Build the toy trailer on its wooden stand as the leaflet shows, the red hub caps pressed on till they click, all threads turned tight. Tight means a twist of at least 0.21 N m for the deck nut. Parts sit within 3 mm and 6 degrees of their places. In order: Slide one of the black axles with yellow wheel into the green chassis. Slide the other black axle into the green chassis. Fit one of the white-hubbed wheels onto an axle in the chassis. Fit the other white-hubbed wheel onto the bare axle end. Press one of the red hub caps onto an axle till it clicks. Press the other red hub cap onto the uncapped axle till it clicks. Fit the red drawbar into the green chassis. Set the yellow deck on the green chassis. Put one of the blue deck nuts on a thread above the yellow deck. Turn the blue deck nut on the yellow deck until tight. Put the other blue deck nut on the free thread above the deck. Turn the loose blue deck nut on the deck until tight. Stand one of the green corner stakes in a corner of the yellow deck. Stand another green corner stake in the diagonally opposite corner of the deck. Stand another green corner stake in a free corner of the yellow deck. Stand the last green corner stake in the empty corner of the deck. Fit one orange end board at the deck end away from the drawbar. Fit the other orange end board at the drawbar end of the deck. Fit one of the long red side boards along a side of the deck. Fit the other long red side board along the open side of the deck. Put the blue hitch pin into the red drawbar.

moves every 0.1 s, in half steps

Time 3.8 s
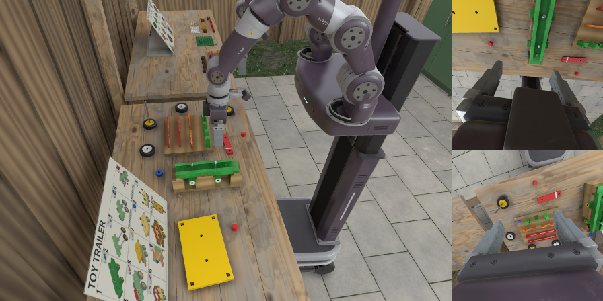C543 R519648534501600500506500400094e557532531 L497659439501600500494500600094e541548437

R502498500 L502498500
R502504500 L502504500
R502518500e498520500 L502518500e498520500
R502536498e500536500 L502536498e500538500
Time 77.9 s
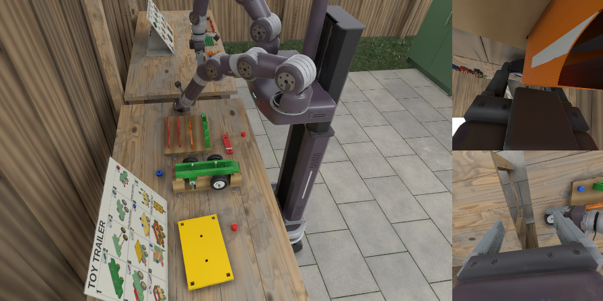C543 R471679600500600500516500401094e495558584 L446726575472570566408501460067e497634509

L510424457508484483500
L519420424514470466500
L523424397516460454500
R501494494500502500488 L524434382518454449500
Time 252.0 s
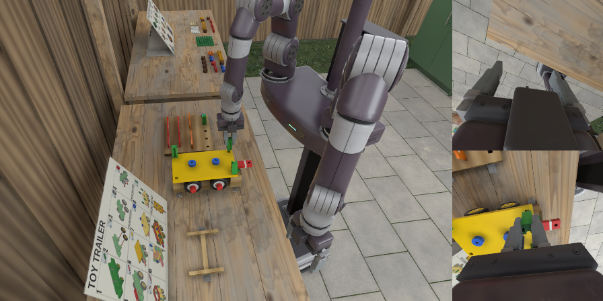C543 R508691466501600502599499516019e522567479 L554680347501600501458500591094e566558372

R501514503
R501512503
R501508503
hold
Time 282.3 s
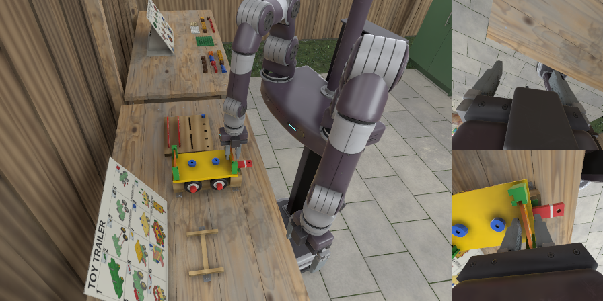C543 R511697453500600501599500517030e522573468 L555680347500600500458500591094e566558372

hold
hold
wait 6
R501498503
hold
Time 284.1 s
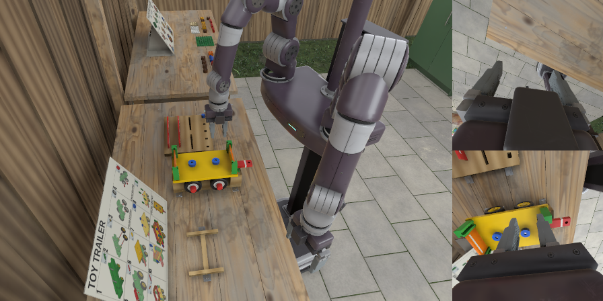C543 R495685471501600500599499517036e517562484 L554680347500600501458500591094e566558372

R417520605
R417524605
R417530605
R417532605504502502500
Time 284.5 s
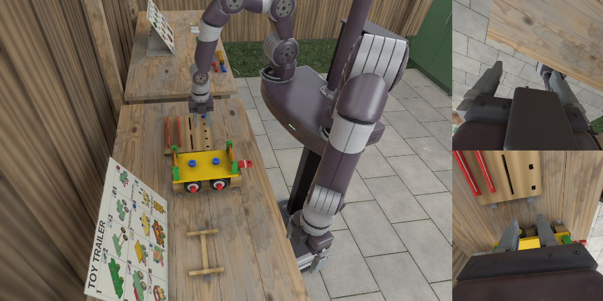C543 R480689489502600499599499517036e505567497 L555680347500600501458500591094e566558372

R418536604
R419538602
R422544601
R423548599501500503500
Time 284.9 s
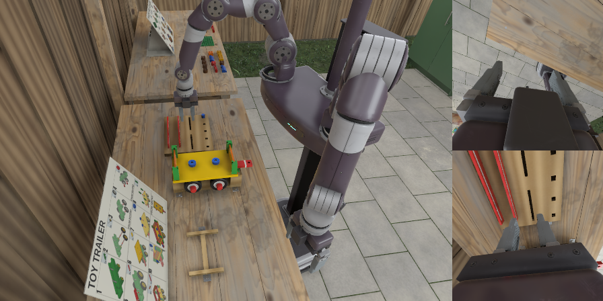C543 R461699512502600500599498516036e493578510 L554679347500600500458500591094e566558372

R430554590
R440558579
R459552555
R480542530
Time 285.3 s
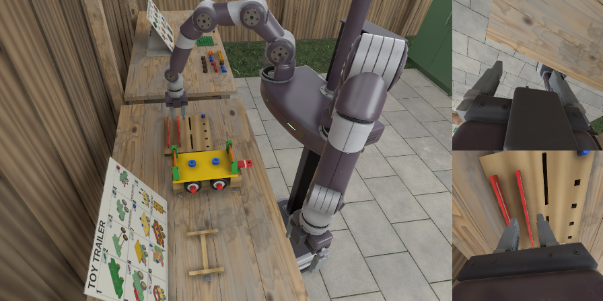C543 R451709525502600499599499516036e485591520 L554679347501600500458500591094e566558372

R493524512
hold
hold
hold
hold
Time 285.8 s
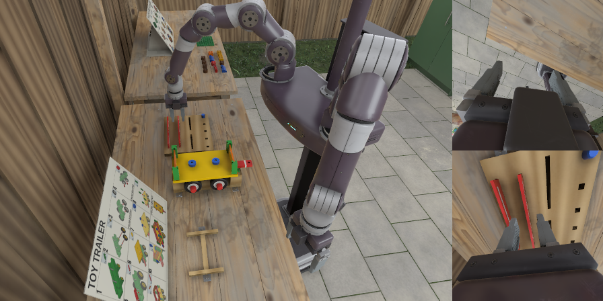C543 R450712526501600500599499516036e484595521 L554679347501600500458500591094e566558372

hold
R501500498
hold
hold
hold
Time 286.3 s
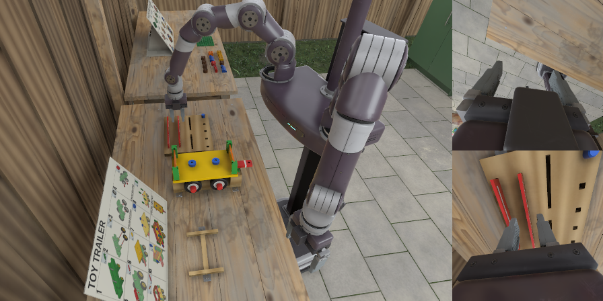C543 R450712526501600500599499516036e484595520 L554679347501600500458500591094e566558372

R503520499500502500500
R501540498
R501548498
R500542500
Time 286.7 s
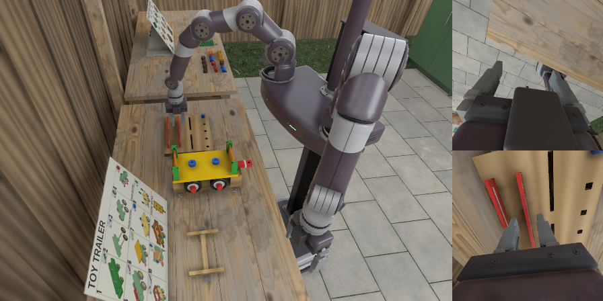C543 R449719526501600500599499515036e483601520 L554679347501600500458500591094e566558372

R502534501
R502524501
R502512501
hold
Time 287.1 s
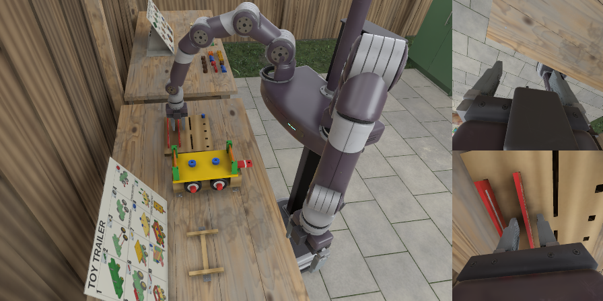C543 R449724526501600500599499515036e482606521 L554679347501600500458500591094e566558372

hold
R502498501500500500464
hold
hold
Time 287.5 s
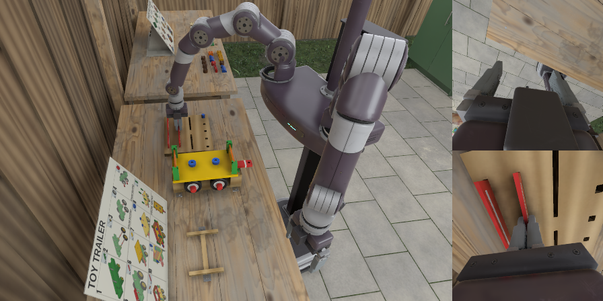C543 R449724526501600500599499515007e482606521 L554679347501600500458500591094e566558372

hold
hold
hold
R502478501
R504454497500496500500
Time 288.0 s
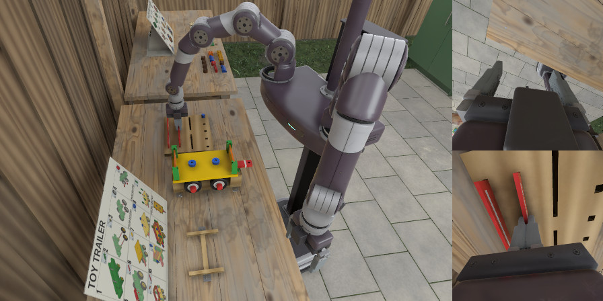C543 R450723526501600500599499515005e482605521 L554679347501600500458500591094e566558372

R507432483500482500500
R515424467500464500500
R525418443500448500500
R534418423500440500500
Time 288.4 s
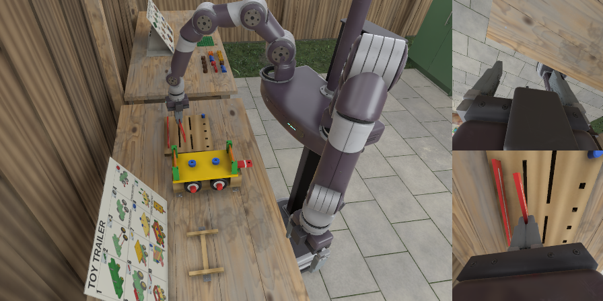C543 R451711521500600501595500532005e486590516 L554679347501600500458500591094e566558372

R540422411499436497500
R542430407499436497500
R542434403499436497500
R543438401498436499500
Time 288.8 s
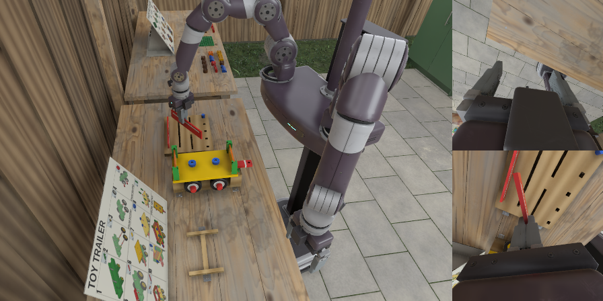C543 R460693500500600501567499574005e494575503 L554680347501600500458500591094e566558372

R544440399498434499500
R545444397499434497500
R546450395499434497500
R546456395497432496500
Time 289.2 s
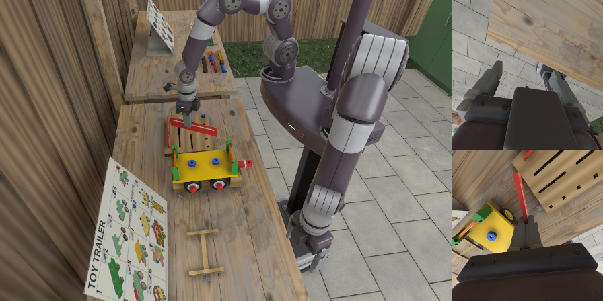C543 R469682479500600502526498597005e504566491 L554680347501600500458500591094e566558372

R543472401496434498500
R538488411498440499500
R526508442498460499500
R513518471498480499500
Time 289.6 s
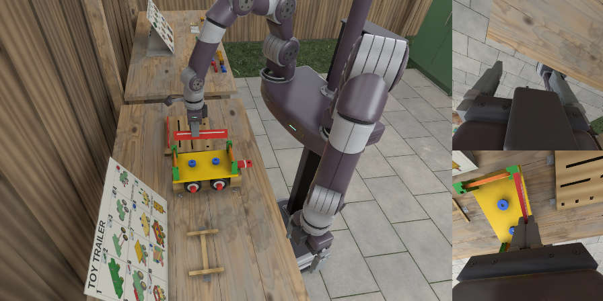C543 R476679462500600502486498599005e509564482 L555680347501600500458500591094e566558372

R506516494
R502506501
hold
hold
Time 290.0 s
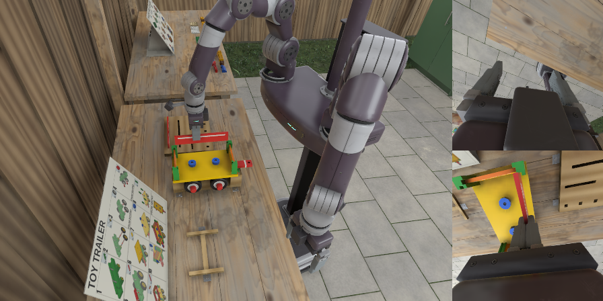C543 R477681461500600501484499599005e509566481 L554680347501600500458500591094e566558372

R501506503500498500500
R501516503501498498500
R501518503
R501514503
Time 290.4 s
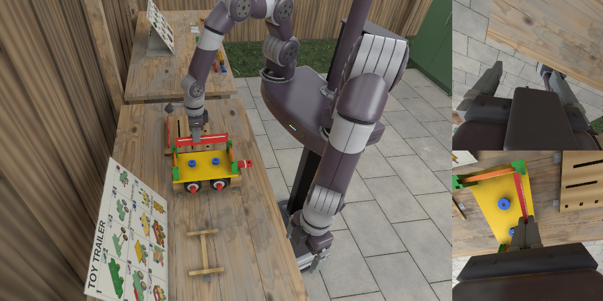C543 R477684461501600501483499598005e507568480 L555680347501600500458500591094e566558372

R501508503
hold
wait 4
R501498503
hold
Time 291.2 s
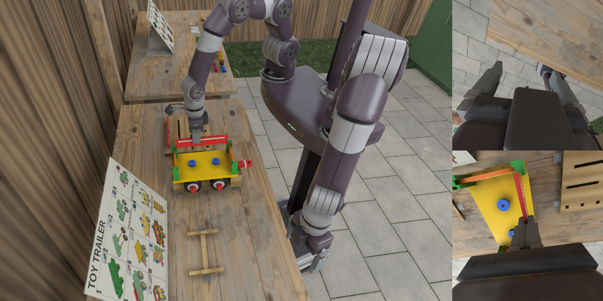C543 R477685461501600501483499598005e507569480 L554680347501600501458500591094e566558372

hold
R501516503
R501536503
R501546503
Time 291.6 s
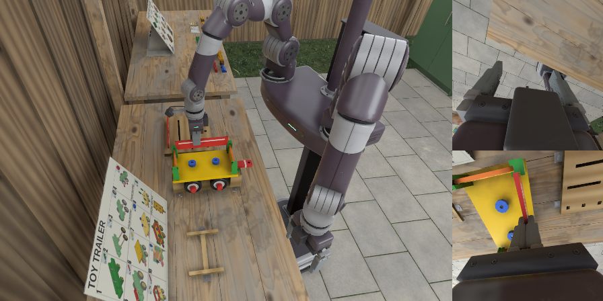C543 R477689461501600501483499598005e505571479 L555680347500600500458500591094e566558372

R501544503
R504534502
R504524502
R501510503
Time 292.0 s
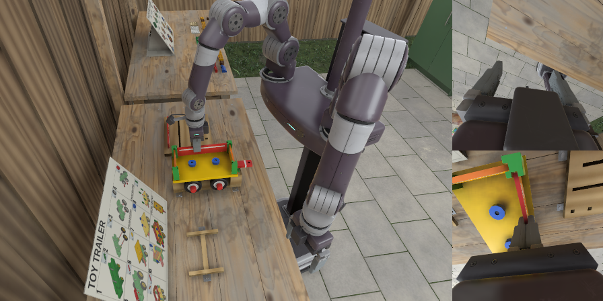C543 R477697461501600501483499598005e502577477 L554680347501600500458500591094e566558372

R501502503499500502525
R501500503500500500500
hold
hold
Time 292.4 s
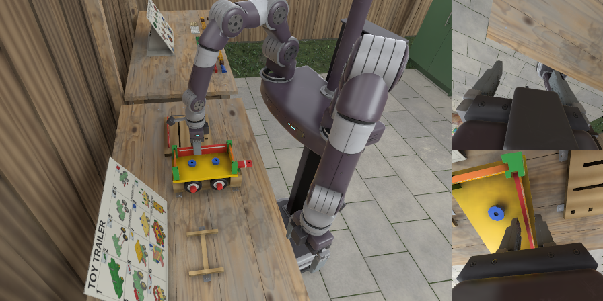C543 R477697461501600501483499598030e502578477 L554680347501600501458500591094e566558372

hold
hold
R502494501
R502472501
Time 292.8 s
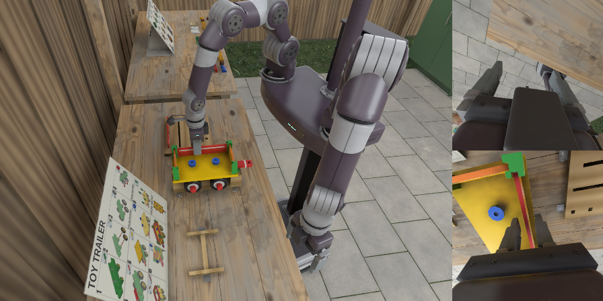C543 R477697461501600501483499598030e502577477 L554680347501600500458500591094e566558372

R498450504500504500506
R491436518500518500500
R480440537500536500500
R462462568500558500500
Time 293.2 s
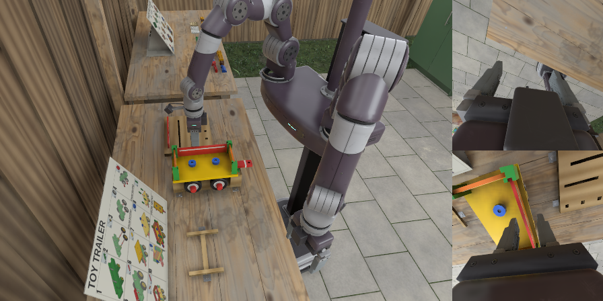C543 R475686464501600501495499600036e505569482 L555680347500600501458500591094e566558372

R442488592500572500500
R435512606500576500500
R436524609500572500500
R436530609502570501500
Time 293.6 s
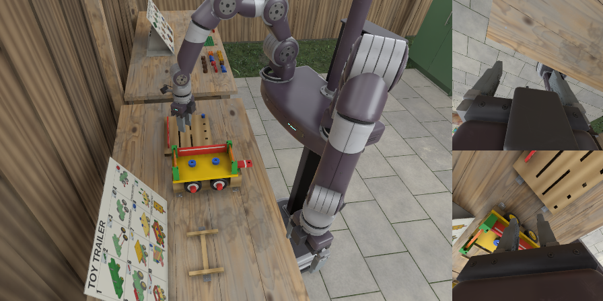C543 R462687484501600500545499589036e498571494 L554680347501600501458500591094e566558372

R437534607502568501500
R438540605502566501500
R439544603502566501500
R440550602504566502500
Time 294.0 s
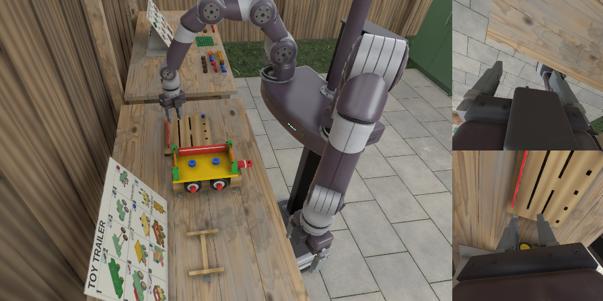C543 R449694505502600500582499558036e488580507 L554679347500600500458500591094e566558372

R441556598503562504500
R451562585501556503500
R462564568501546503500
R478552542502528501500
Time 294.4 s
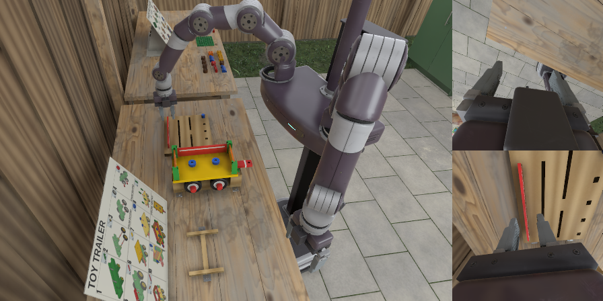C543 R439707522501600499598499521036e481595517 L554679347501600500458500591094e566558372

R490536519502512501500
R497518505
hold
hold
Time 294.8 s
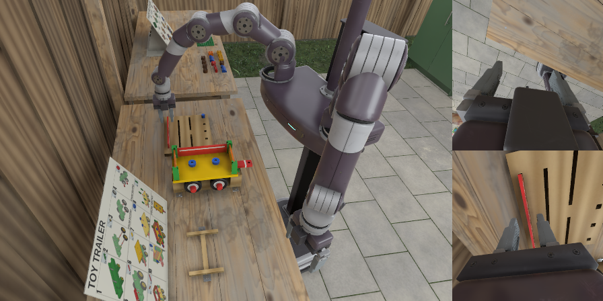C543 R437712524502600500599499516036e480600519 L554679347501600500458500591094e566558372

hold
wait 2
R503500499
hold
R503498499
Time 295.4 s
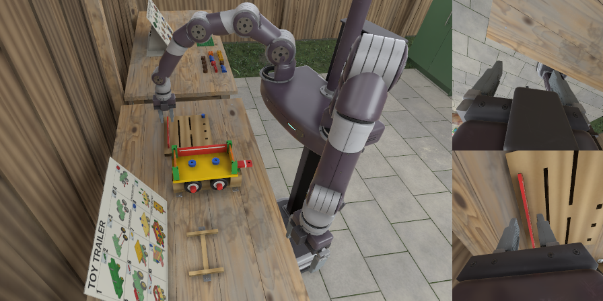C543 R437712524501600500599499516036e480600519 L554679347501600500458500591094e566558372

hold
hold
R501520498
R501542498499502502500
R501550498
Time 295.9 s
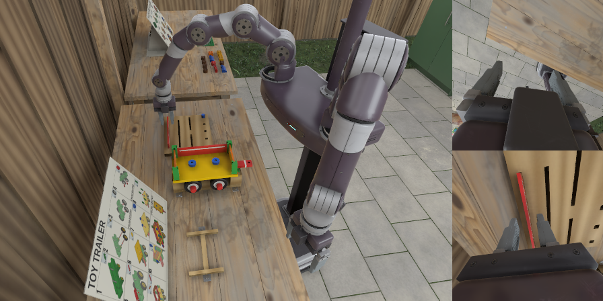C543 R437715524501600500599499516036e479604519 L554679347501600500458500591094e566558372

R502542501
R502532501
R502524501
R502512501
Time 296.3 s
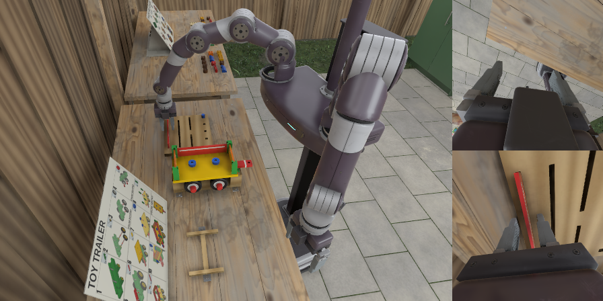C543 R437724524501600500599499515036e478611519 L554679347501600500458500591094e566558372

hold
hold
R503498499500500500464
hold
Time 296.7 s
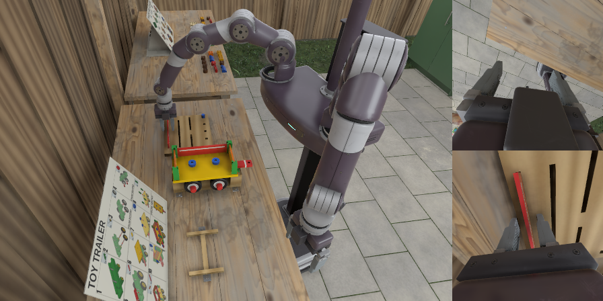C543 R437724524500600500599500515021e478611519 L554679347501600500458500591094e566558372

R502498501
hold
hold
hold
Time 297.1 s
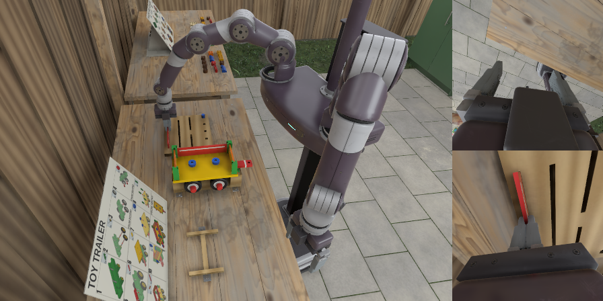C543 R437724524501600500599499515005e478611519 L554679347501600500458500591094e566558372

R502476501
R503450499
R505420491
R511404479501498498500e523420483
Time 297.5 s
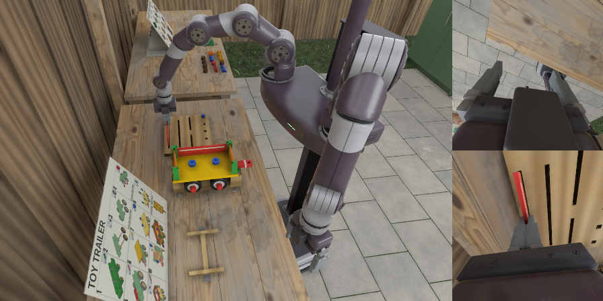C543 R437713523500600500599500515005e479603518 L554679347501600500458500591094e566558372

R522394458501486498500
R533394438501474498500
R541404418498464499500
R548416405498456499500
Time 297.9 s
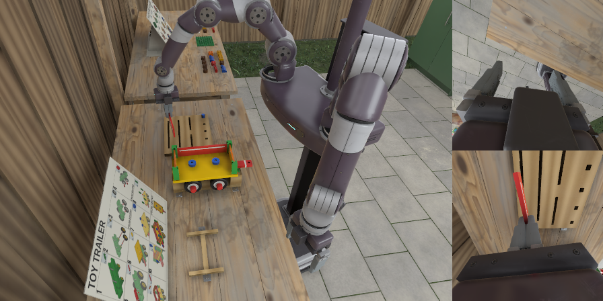C543 R444693509499600501594500535005e487583510 L554679347501600500458500591094e566558372

R552430397499450497500
R554440393499446497500
R556450389499444497500
R557458388499442497500
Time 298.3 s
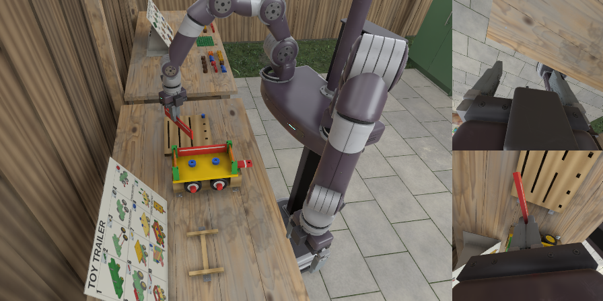C543 R455681487500600501574499567005e497571498 L554680347501600500458500591094e566558372

R558464386498442499500
R559468384498440499500
R560474382498438499500
R559480380497438496500
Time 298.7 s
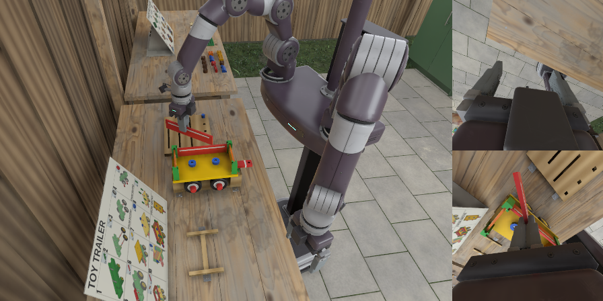C543 R467675463499600502539499592005e506565486 L554680347501600500458500591094e566558372

R559490380497436496500
R558500381498436499500
R555512391498438499500
R550524406496444498500
